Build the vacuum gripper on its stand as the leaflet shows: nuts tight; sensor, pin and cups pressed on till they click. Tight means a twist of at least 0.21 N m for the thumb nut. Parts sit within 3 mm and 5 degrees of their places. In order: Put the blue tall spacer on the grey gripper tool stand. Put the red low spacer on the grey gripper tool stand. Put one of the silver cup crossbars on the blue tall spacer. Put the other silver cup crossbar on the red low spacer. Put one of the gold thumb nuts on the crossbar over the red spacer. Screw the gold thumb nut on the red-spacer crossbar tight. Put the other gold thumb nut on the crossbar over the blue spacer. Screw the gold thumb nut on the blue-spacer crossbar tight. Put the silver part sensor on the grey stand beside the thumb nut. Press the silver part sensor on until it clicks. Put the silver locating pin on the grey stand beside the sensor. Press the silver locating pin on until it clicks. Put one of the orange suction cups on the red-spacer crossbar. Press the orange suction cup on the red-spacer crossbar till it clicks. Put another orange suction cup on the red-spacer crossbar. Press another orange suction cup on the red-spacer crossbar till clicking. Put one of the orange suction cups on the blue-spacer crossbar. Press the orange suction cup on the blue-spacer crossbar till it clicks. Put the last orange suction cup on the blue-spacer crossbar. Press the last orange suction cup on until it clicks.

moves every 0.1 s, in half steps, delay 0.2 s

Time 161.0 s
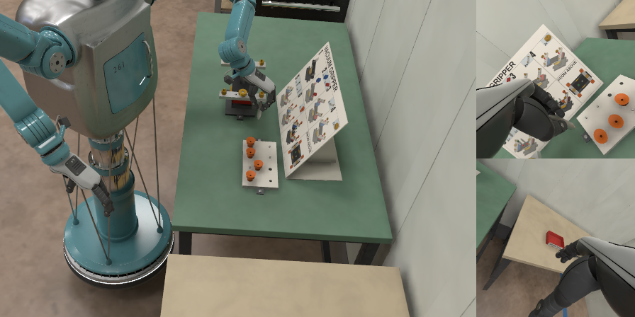C547 R435766456500600500588500452096t515488623i521606624m504606625e371669496 L546797585501600499401501511006t515464624i521444625m504442625e526733662

L468490628502436503500t500497499i499501499m500502499
L469500625502438503500t500497499
L471522605504448502500t500498499i500501500
L478542580503460501500t500497499
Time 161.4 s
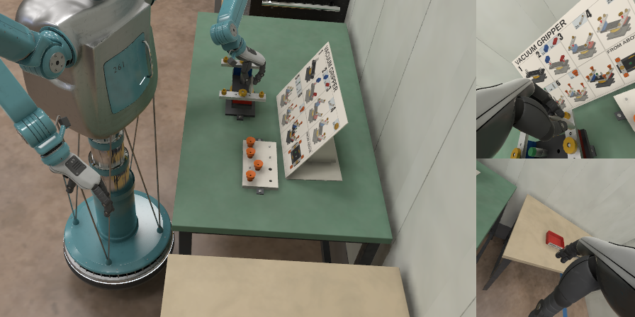C547 R435766456500600500588500452096t515488623i521606624m504606625e371668496 L540792612501600499406500467006t515464624i521444625m504442626e521731678

L487558545503476501500t501495498i500503499
L496558516m500503499
L501538502
L500514500t500494498i500503499
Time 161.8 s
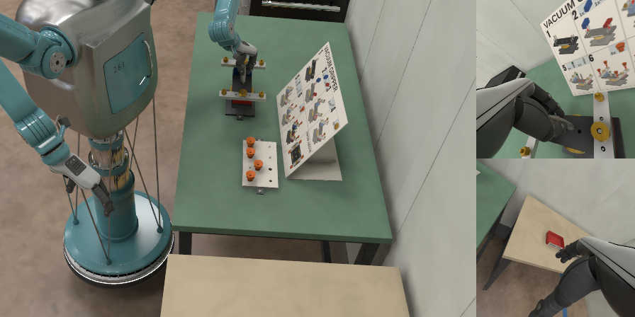C547 R435766456500600500588500452096t515488623i521606624m504606625e371668496 L535799632501600499423500436007t515465624i521444625m504442625e516734686

Lt500492498i500504499m501504498
Lt500491498i500505499
L500500500
L500504500t500492498
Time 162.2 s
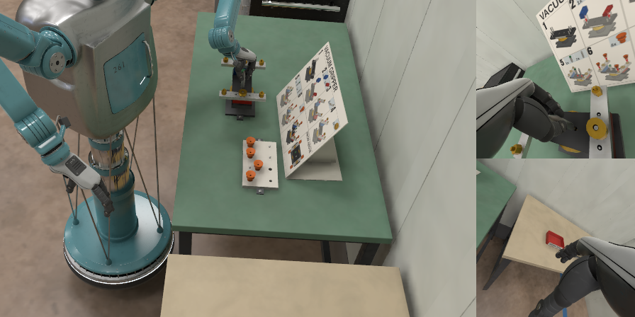C547 R435766456500600500588500452096t515488623i521606624m504606625e371668496 L535804632500600500423500436006t516464623i521444625m504443625e516736685

L501508502t500494498i499503498
L499508503t500496499i499501499m500503499
Lt500498499i499500500
L500500500m500502499
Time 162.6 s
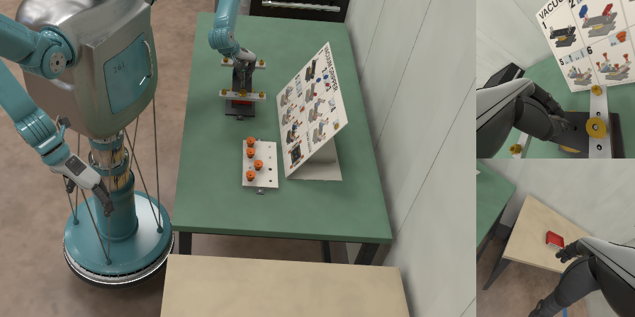C547 R435766456500600500588500452096t515488623i521606624m504606625e371668496 L535805632500600500423500436006t516464624i522444625m504442625e516736685

hold
hold
L499502498
L499504498t500496499i500502499m500503499
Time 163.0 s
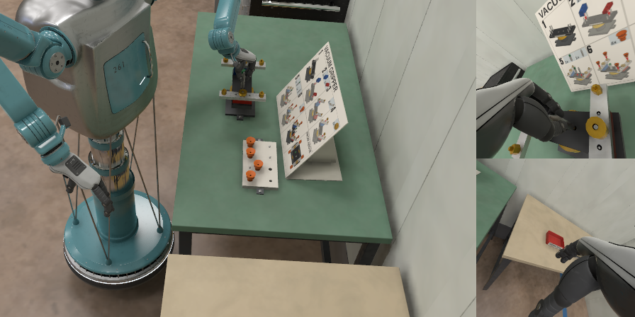C547 R435766456500600500588500452096t515488623i521606624m504606625e371668496 L535806633500600500423500436007t516465624i521443625m504442626e516736686

L497506499
L500506500
L500506500t500495499
L500506500
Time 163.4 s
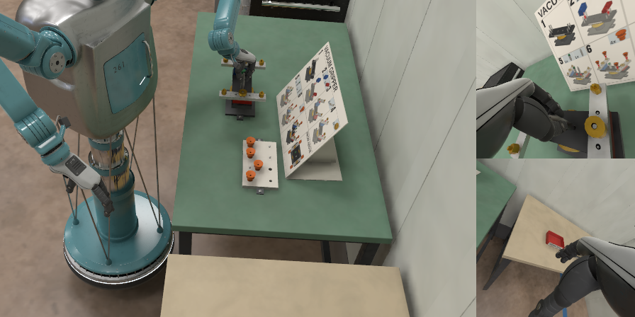C547 R435766456500600500588500452096t515488623i521606624m504606625e371668496 L534806632500600500423500436007t516465624i521444625m504442626e516737685

hold
L500506500
hold
Lt499497499
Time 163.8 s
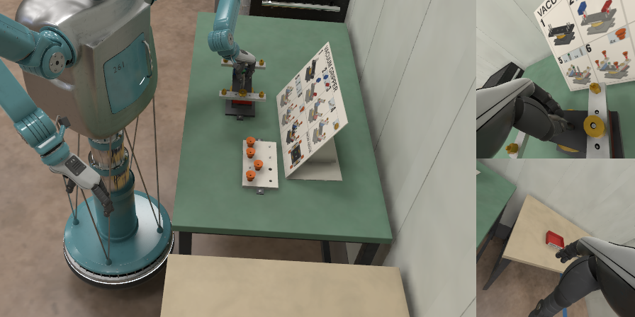C547 R435766456500600500588500452096t515488623i521606624m504606625e371668496 L535807632500600500423500436006t516464624i521444625m504443625e516737685

L498504501
L498500501
L500498500
L500494500
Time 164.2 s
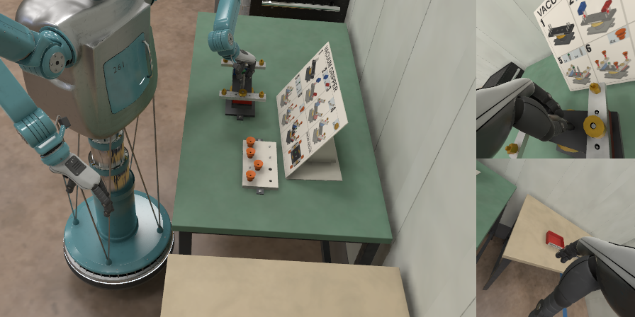C547 R435766456500600500588500452096t515488623i521606624m504606625e371668496 L535807632500600500423500436006t516464624i521444625m504443625e516737685

L502492499
hold
hold
L500498500
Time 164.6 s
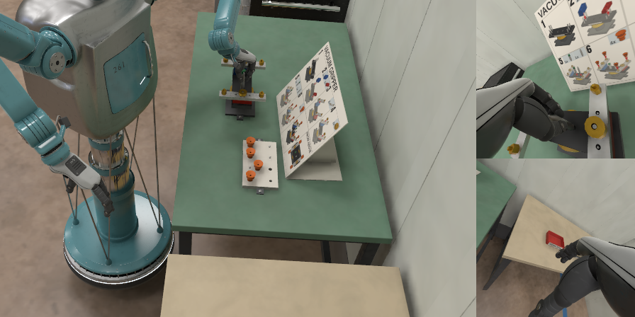C547 R435766456500600500588500452096t515488623i521606624m504606625e371668496 L535806632500600500423500436007t515464624i521444625m504442626e516737685

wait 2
L501500502
L502502503
L501504502
L498506501
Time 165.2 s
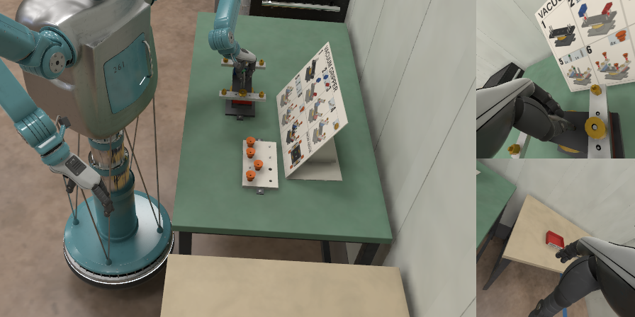C547 R435766456500600500588500452096t515488623i521606624m504606625e371668496 L535806632500600500423500436007t515464624i521444625m504442626e516736685

L500508500
L500508500
hold
hold
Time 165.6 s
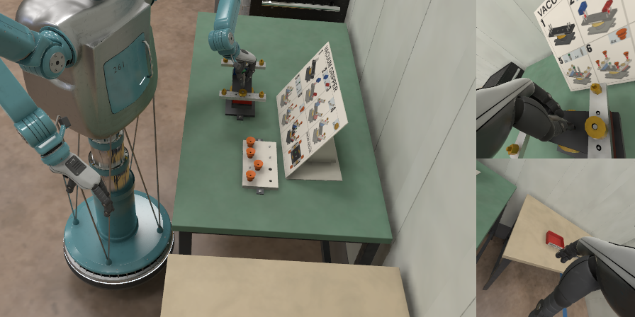C547 R435766456500600500588500452096t515488623i521606624m504606625e371668496 L535807633500600500423500436007t515464624i521444625m504442626e516737685

hold
Lt500498499i500501500m500502499
L500498500t500499500i500501500m500501500
L500496500t500501500i500499500m500499500
L500492500t500502500i500498500m500498500
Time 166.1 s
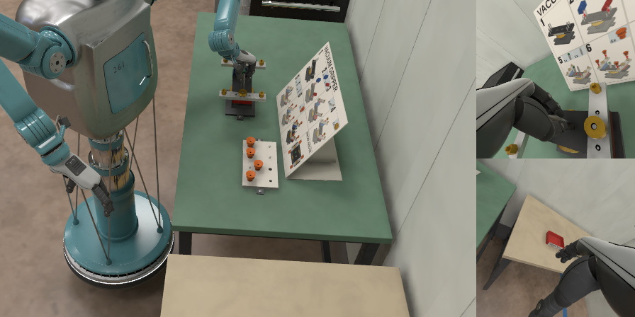C547 R435766456500600500588500452096t515488623i521606624m504606625e371668496 L535807633500600500423500436007t515465624i521444625m504443625e516737685

L501484497t500502500i500497500m500497500
L500478496t500502500i500497500m500497500
L498478497i500497500m500497500
L498482497i500497500
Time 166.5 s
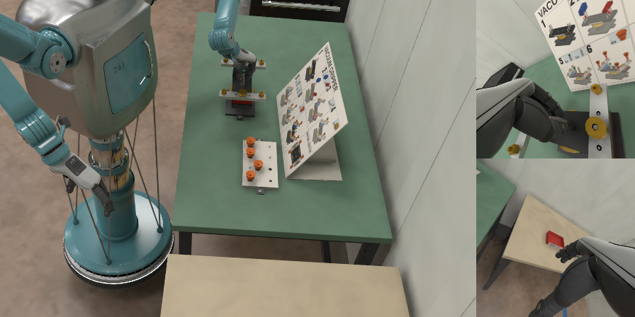C547 R435766456500600500588500452096t515488623i521606624m504606625e371668496 L535805633500600500423500436011t515467624i521442625m504440626e516736685

L499488498t500501500
Li500498500
hold
hold
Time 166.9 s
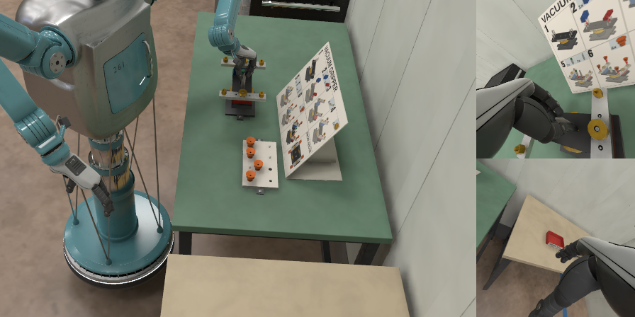C547 R435766456500600500588500452096t515488623i521606624m504606625e371668496 L535802632500600500423500436015t515468624i521439625m504438626e516735686

Lt500499501i500501501m500504500
Lt500497501i500504501m500506500
Lt500496500
Lt500495500i500506500
